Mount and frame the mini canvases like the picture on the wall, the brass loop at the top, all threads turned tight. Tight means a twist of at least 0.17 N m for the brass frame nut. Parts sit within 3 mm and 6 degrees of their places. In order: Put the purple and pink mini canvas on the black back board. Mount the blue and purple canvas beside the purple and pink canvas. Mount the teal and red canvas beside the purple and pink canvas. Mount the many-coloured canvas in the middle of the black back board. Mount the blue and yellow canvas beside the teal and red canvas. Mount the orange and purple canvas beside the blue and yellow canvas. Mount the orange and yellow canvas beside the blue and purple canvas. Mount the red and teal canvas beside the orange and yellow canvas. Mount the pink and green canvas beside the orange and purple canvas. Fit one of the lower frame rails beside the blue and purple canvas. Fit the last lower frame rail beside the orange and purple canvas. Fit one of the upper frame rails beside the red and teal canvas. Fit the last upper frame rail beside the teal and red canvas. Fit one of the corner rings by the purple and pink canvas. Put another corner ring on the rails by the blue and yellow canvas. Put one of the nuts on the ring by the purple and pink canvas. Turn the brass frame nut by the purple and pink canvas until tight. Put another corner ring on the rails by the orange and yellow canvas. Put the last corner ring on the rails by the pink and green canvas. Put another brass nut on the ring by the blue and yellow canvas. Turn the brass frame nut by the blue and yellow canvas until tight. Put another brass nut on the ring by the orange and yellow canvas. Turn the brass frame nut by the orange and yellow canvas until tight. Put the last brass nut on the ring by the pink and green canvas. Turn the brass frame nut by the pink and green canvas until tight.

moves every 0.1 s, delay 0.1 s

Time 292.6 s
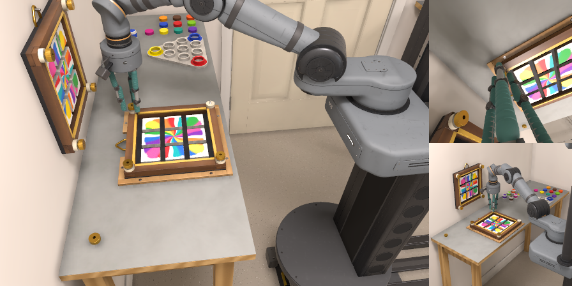C543 R440657463499600501585500553031e497571449

R500500500501444500500
R500499500500444499500
R500500500500443499500
R500501500500443500500
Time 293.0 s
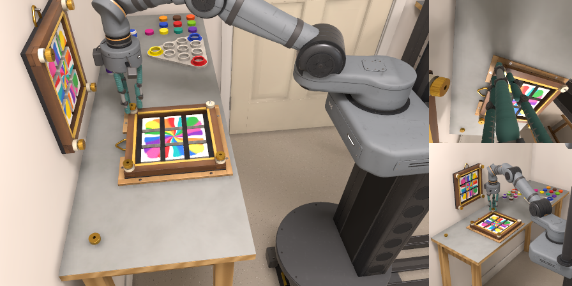C543 R440657463499600502515499599031e497571451

R501500499500444500500
R501499500500444499500
R500500500501444499500
R500501500500444500500
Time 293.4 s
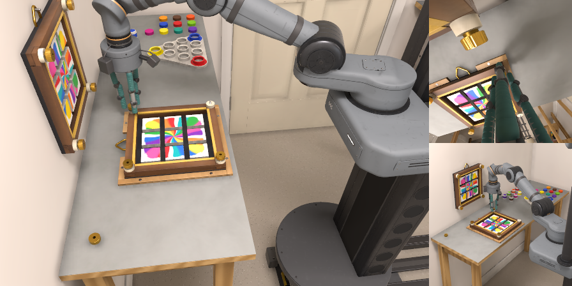C543 R440657463499600502435498576031e498571452

R500500500500444500500
R500499501500444500500
R500500500501444499500
R500500500501444499500
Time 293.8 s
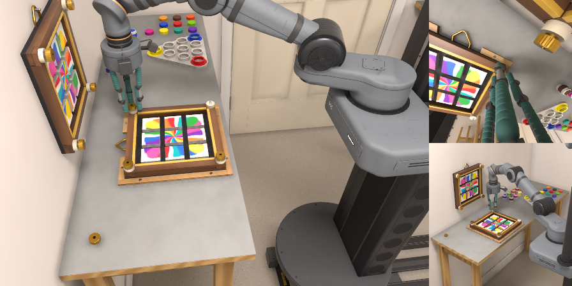C543 R440657463499600501400499501031e498571454

R500500499500449500482
R500500500500475500500
R500500501500506500500
R500500500500532500500
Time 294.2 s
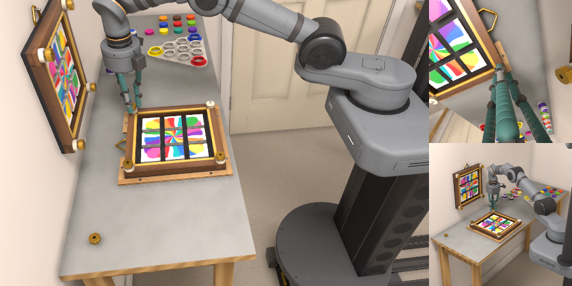C543 R441657463500600501407500464023e498572454

R499500500500549501500
R499500501500556501500
R499500501499556500500
R499500501499556500500
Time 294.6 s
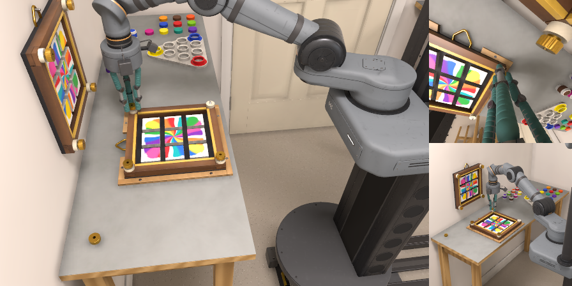C543 R440657463500600501409499541022e498571453

R500500501500557501500
R500500501500556501500
R500500501500556501500
R500500501499557500500
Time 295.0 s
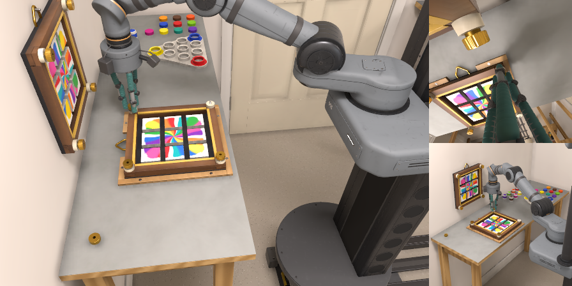C543 R440657463500600502471498596022e498570451

R500500501499557500500
R500500501500556501500
R500500501500556501500
R500500500500556500500
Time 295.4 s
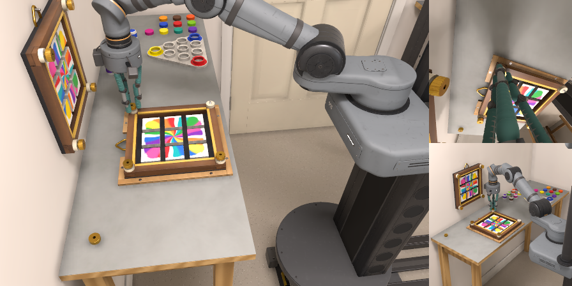C543 R440657463499600501553499585022e497571450

R500500500500556500500
R500500500500556501500
R500500500500556501500
R500500500499556500500
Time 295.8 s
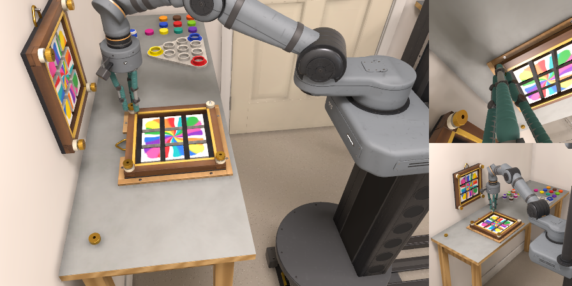C543 R440657463499600502599500516022e497572448

R500500500499553500500
R500500500500533501500
hold
R499500500500501500500
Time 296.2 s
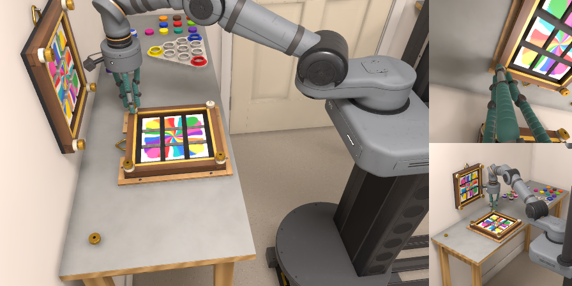C543 R441657463499600501594501466022e497573447

hold
R499500500500500500500
R499500500500499500510
R500500500500492500509
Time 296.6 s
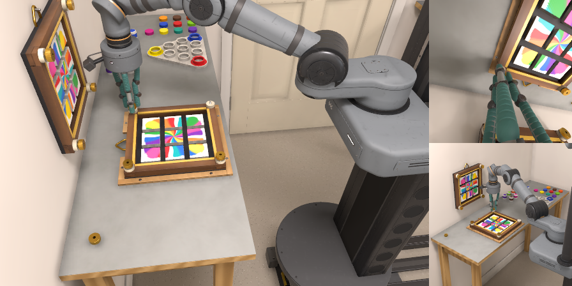C543 R441657463500600501594501466022e497574447

R500500499500483500500
R501500500500467500500
R500500500501451500500
R500500500501445500500
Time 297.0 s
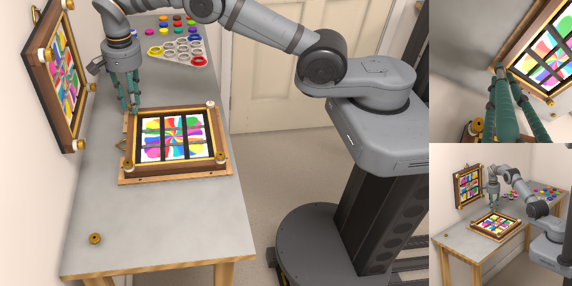C543 R440657463499600502599500514031e497572448

R500500500500444500500
R500500500500444499500
R501500500500444499500
R500500500500444500500
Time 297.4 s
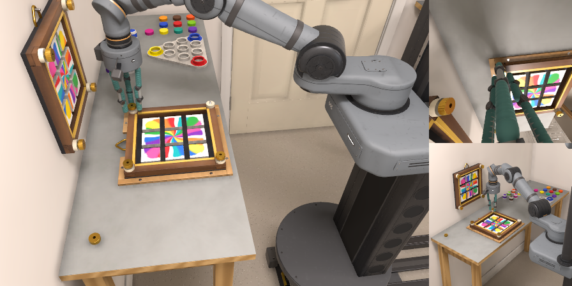C543 R441657463500600501555499584031e497571450

R500500500500444500500
R500500500500444500500
R500501500500444499500
R500500500501444499500
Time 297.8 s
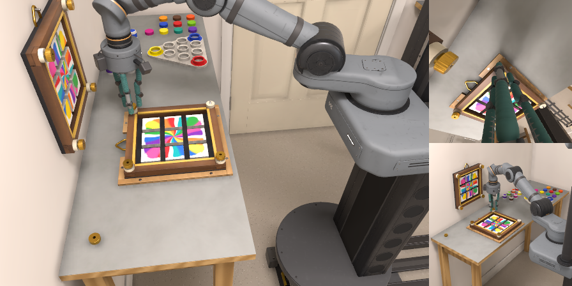C543 R440657463500600501473499596031e498571452

R500500500501444500500
R501500500500444500500
R501500500500444499500
R500500500500444499500
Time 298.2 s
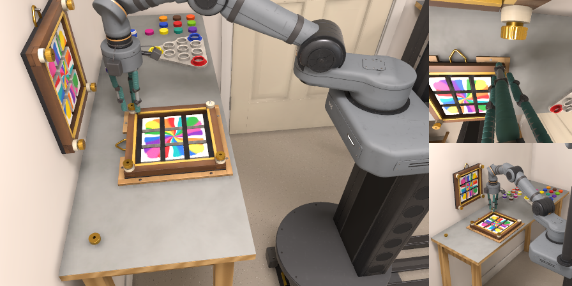C543 R441657463500600502410499543031e498571453

R499500500500444500500
R500500500500444500500
R501500500500449500482
R500500500500475500500
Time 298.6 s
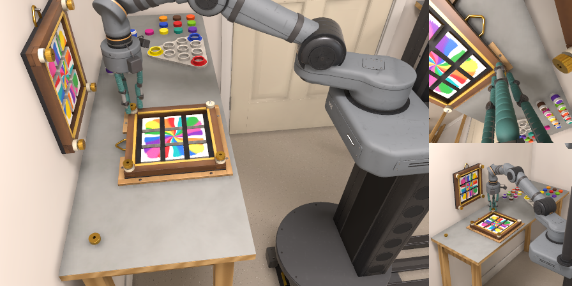C543 R441657463499600501407500463031e498571454

R500500500500506500500
R500500499500532500500
R500500500500549500500
R500500500500555500500
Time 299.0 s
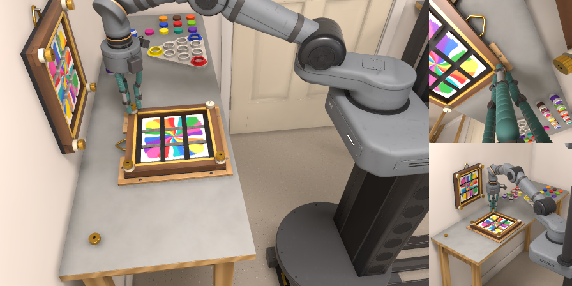C543 R440657463499600501400499500022e498571454

R500500500500556500500
R500500500499557500500
R500500501499556501500
R500500500500556501500
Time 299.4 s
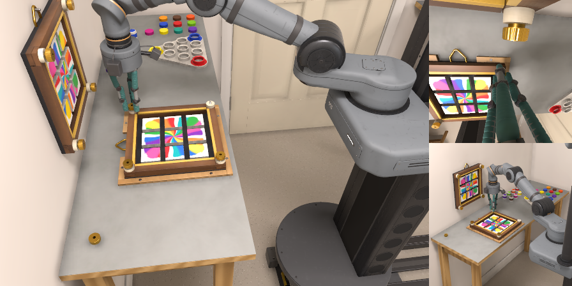C543 R440657463499600501434499575022e498570452

R500500500500556500500
R500500500499556500500
R500500500499556501500
R501500500500556501500
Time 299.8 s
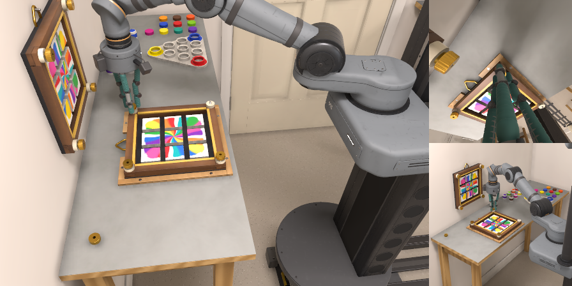C543 R440657463500600501513499599022e497571450

R500500500500556500500
R500500500499556500500
R500500500499557501500
R500500500500556501500
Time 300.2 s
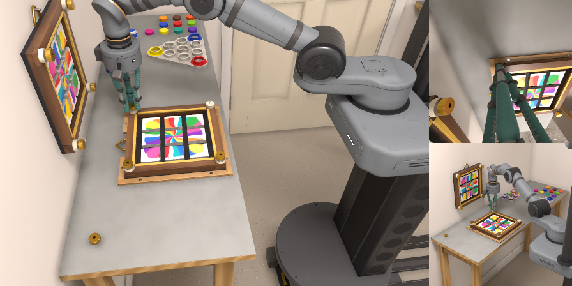C543 R440657463499600501584500555022e497571449

R500500500500556500500
R500500500499556500500
R500500500500552501500
R500500500500533500500
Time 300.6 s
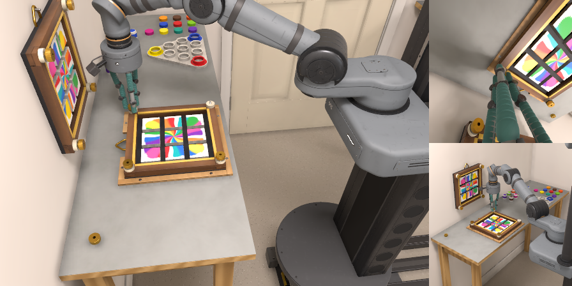C543 R441657463500600501597501475022e497573447

hold
hold
hold
R500500500500492500510
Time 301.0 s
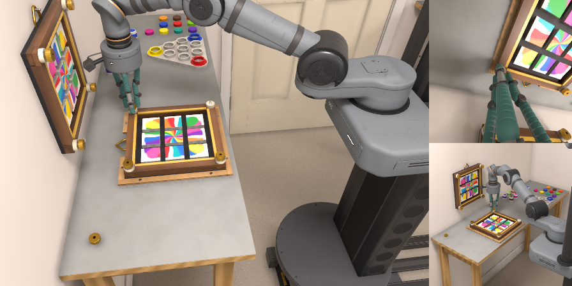C543 R441657463500600501594501466022e497574447

R500500500500482500509
R500500500500466500500
R500500500500451500500
R500500500500444500500
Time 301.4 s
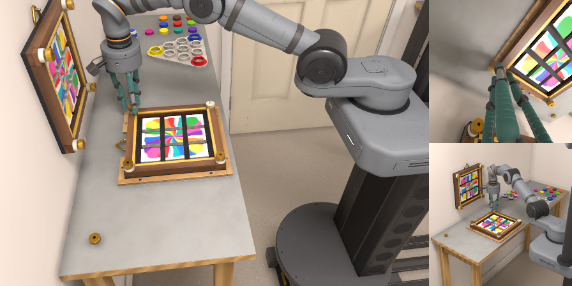C543 R440657463500600501599500514031e497572448

R500500500500442500500
R500500500501442500500
R501500500501443500500
R500499500500443500500
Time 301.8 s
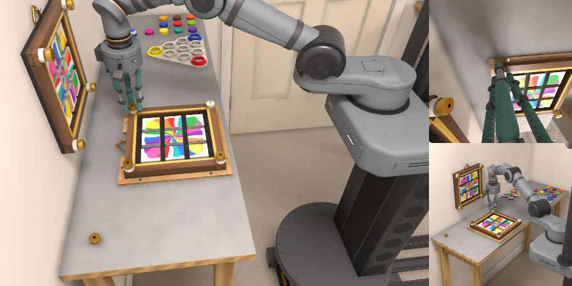C543 R440657463499600502552499585031e498570450

R500500500500443499500
R500500500500443499500
R500501499500443499500
R500500500500443500500
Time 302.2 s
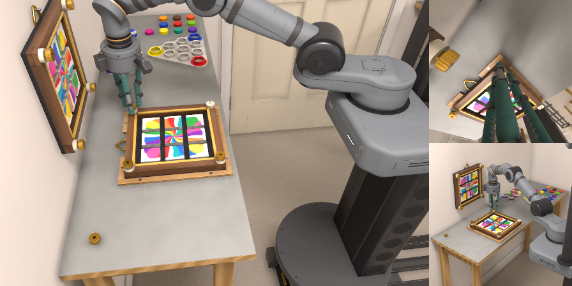C543 R440657463500600501459499591031e498571452

R500500500500443500500
R500500501501443500500
R500500500501448500482
R500500500500474500500
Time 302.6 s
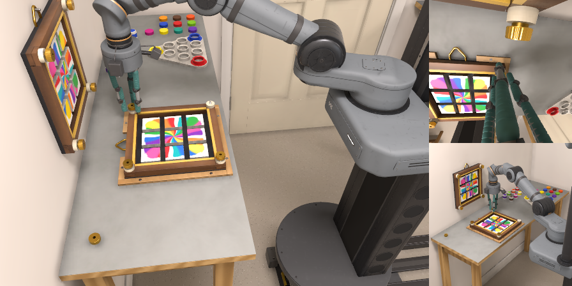C543 R440657463499600502409498540030e498570453

R501500500500505499500
R500500500500528500500
R501500500500541500500
R501500500499545500500
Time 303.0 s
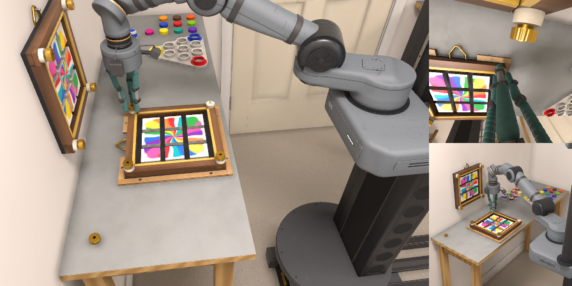C543 R440657463499600502425498566022e498570452

R501500500499546500500
R501500500500546500500
R501500500500545500500
R501500500500539500500
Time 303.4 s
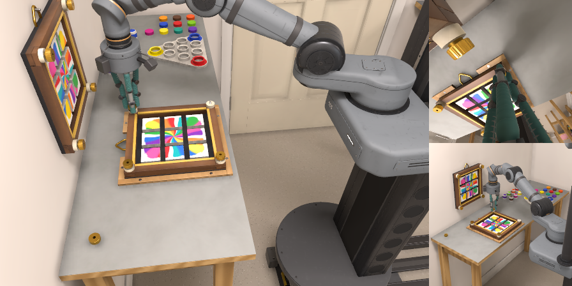C543 R440657463500600502485498599022e497571451

R501500500500533500500
R501500500500530501500
R501500500500529501500
R500500500499529500500
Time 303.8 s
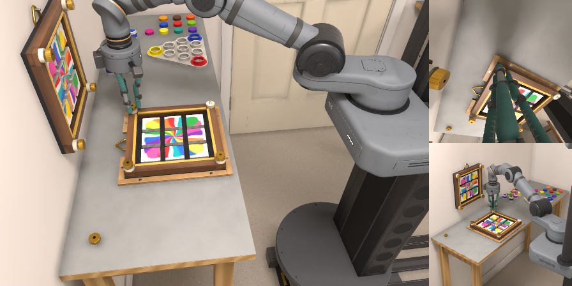C543 R440657463499600502531499595022e497570450

R500500500499528500500
R500500500500521500500
R500500500500514500500
R500500500500510500500
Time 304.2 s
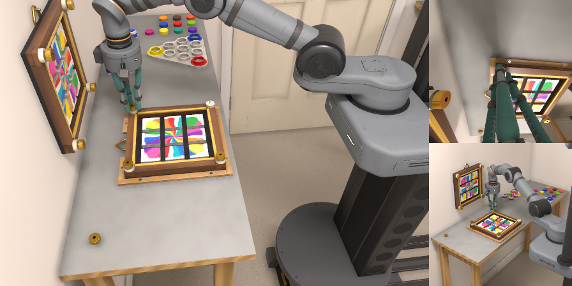C543 R440657463500600501560499580022e497571450

R500500500500509500500
R500500500500510500500
R500500500500510500500
R500500500500510500500
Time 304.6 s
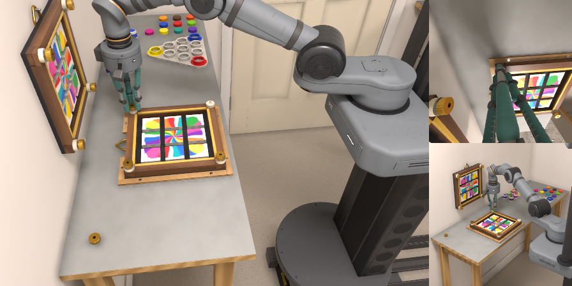C543 R440657463500600501571499570022e497571449

R500500500500510500500
R500500500500510500500
R500500500500510500500
R500500500500510501500
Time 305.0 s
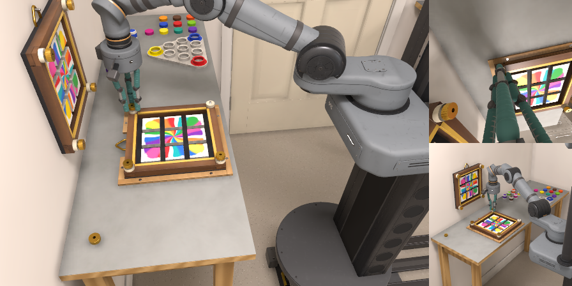C543 R441657463500600502582499557022e497572449

R500500500500497500500
hold
hold
hold
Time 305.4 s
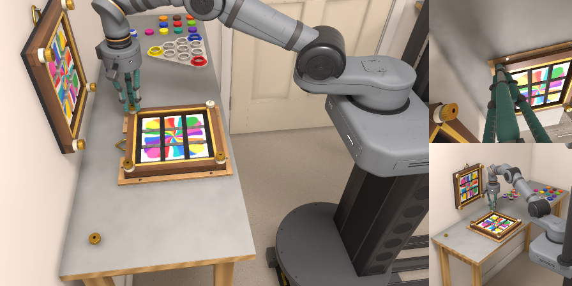C543 R440657463500600501579499561022e497572449

hold
R500500500500514500500
R500500500500529500500
R500500500500535500500
R500500500500533501500
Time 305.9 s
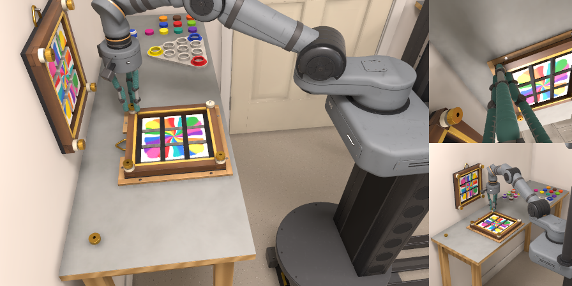C543 R440657463500600502593499537022e497572448

R500500500500521501500
hold
hold
R500500500500501500510
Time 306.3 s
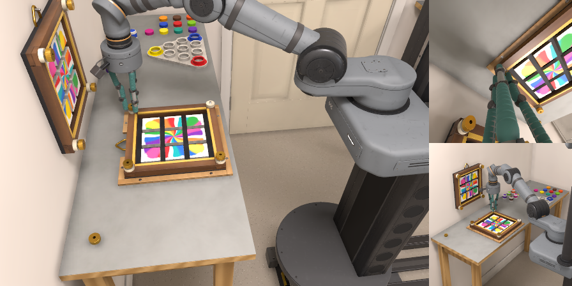C543 R441657463500600502599500514022e497572448

R500500500500501500509
hold
hold
hold
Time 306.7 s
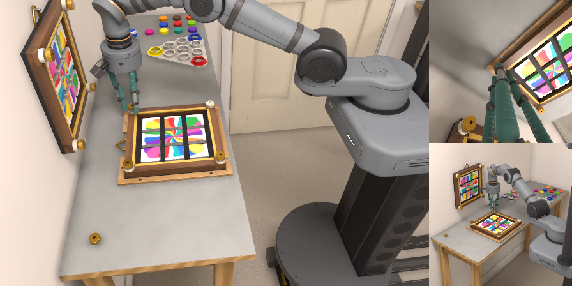C543 R441657463500600502599500513031e497572448

hold
R500484500
R500468498500498500500
R500460488500490500500
R501464476499480500500
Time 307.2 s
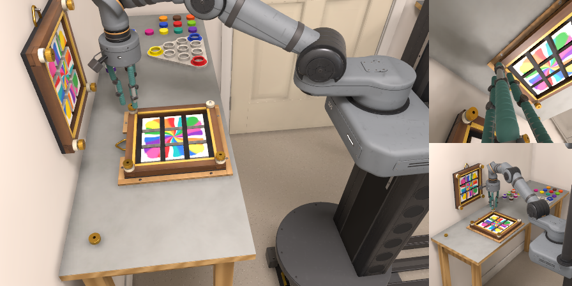C543 R441646461499600502598500519031e498568447

R500478461499467501500
R501492450500456502500
R501498443500451503500
R501500443500451503500
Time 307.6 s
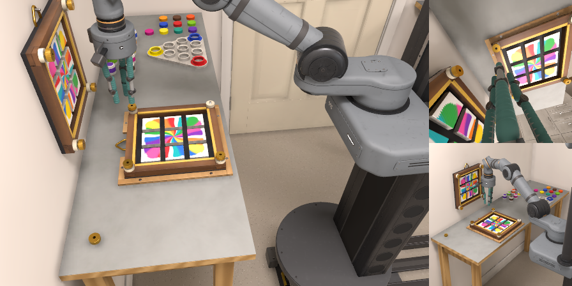C543 R440640444497600500576502565031e502560436

R500500444501451503500
R500500444501451503500
R501500443502451503500
R501500445502451504500
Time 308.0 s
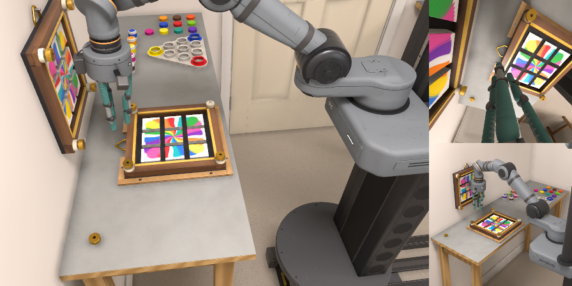C543 R440640416493600498502502600031e504557424

R500500445502451504500
R500500444503451504500
R500500443503451505500
R501500444503451505500
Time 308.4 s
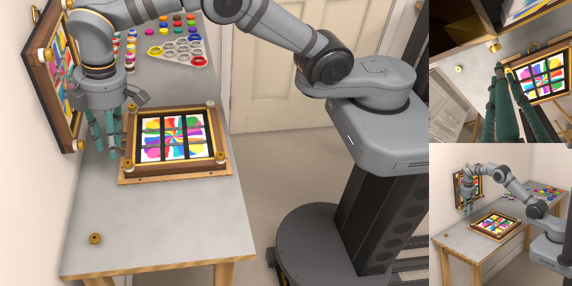C543 R440640395490599496440497580031e505559411

R500499445504451505500
R500502445505452505500
R499510448505456505500
R497518455504462505500
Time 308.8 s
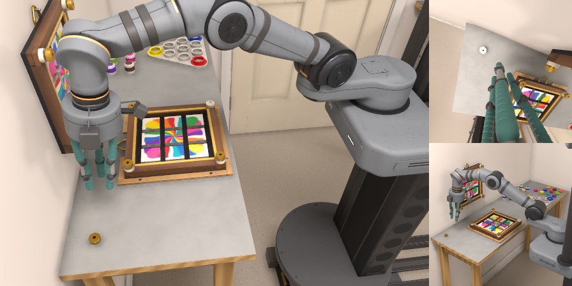C543 R440642368486599494402487511031e504568397

R494527472502476503500
R493534487500490502500
R493535496
R494530498
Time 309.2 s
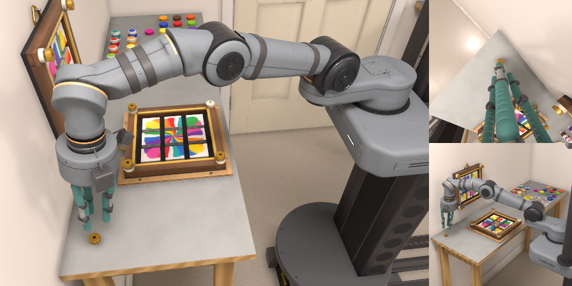C543 R438655359485599493402484488031e502578391

R496518499
R498506500500500500500
hold
hold
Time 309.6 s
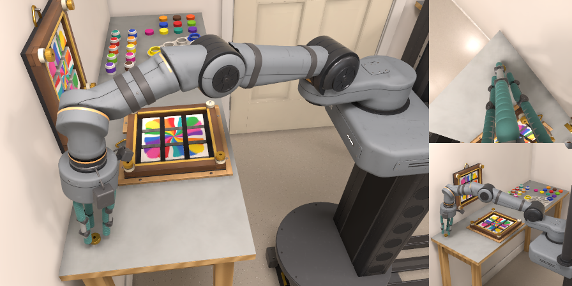C543 R437660359485599493402484488031e501581391

R498501501
R497503501
R497505500
R498507499
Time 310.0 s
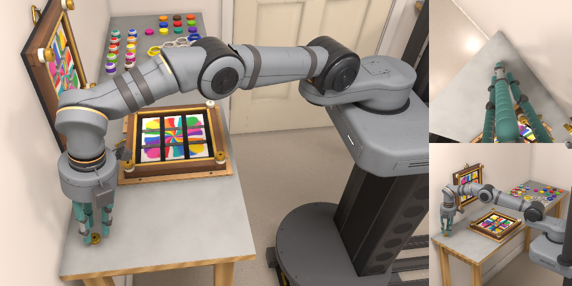C543 R436661359485599493402484488031e500583391

R498510499
R498511499
R499508500
R499505499
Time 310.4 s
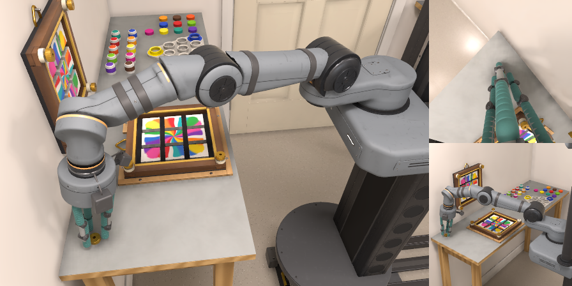C543 R436665359485599493402484488031e499586390

hold
R500501499
R500501500
R500500501500501500486
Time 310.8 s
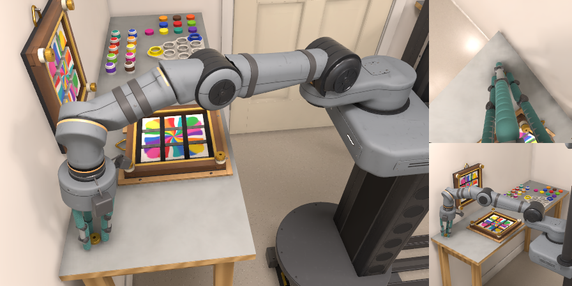C543 R435666359485599493402484488031e499587390

hold
hold
hold
hold
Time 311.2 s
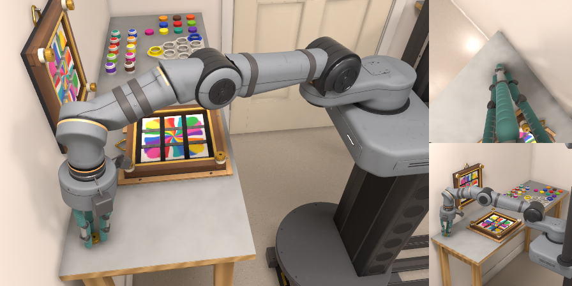C543 R435666359485599493402484489023e499587390

R500500499500500500493
R503500501500500499504
R508499504501500498500
R512498507502500497500
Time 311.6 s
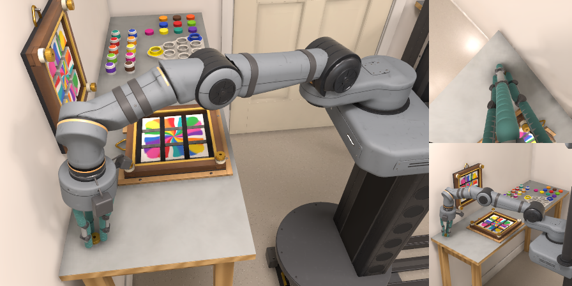C543 R436666359486599494402485489022e500585390

R513499508502500497500
R514500507501500496500
R514501507502500496500
R510501505502500497510
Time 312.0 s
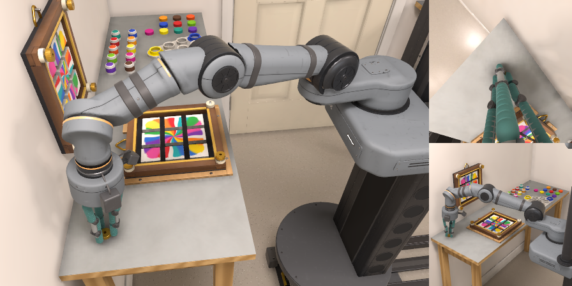C543 R442665362490599496401490489022e501580392

R505501502501500499507
hold
hold
R499500500501500498500
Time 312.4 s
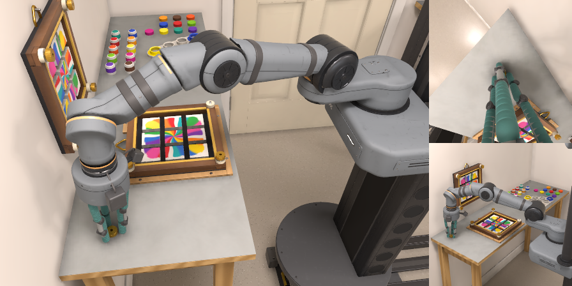C543 R444666363492600497401491489029e501579392

R499502500502500496500
R500504499502500496500
R501503500
R501501501500500499500
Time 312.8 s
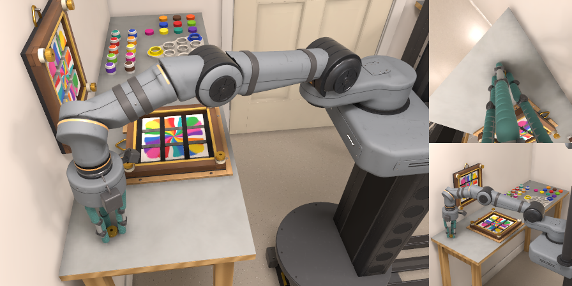C543 R444667363496600499401496489029e499587389

R500500501
hold
hold
R500500500500500500483
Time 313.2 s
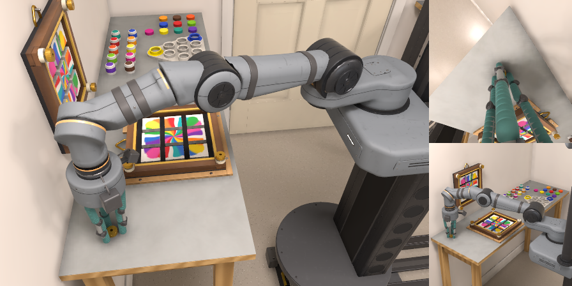C543 R444667363497600499401497488029e499588389

hold
hold
hold
hold
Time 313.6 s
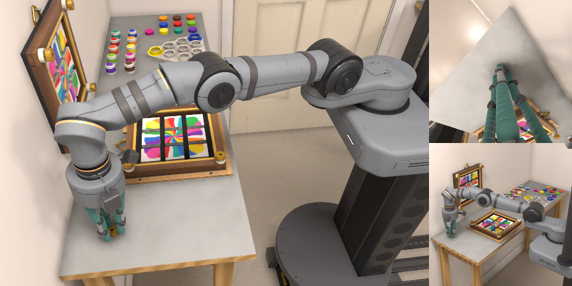C543 R444667363497600499401497488022e499588389

hold
hold
hold
R501484500
R502468502
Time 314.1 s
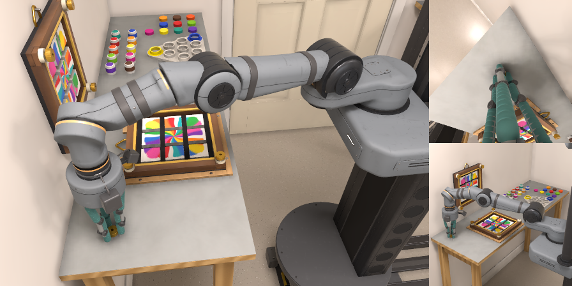C543 R444666363497600499401497488022e499587389

R507462511500498500500
R512466522501497500500
R517478534501496499500e513454533
R522492542500495499500
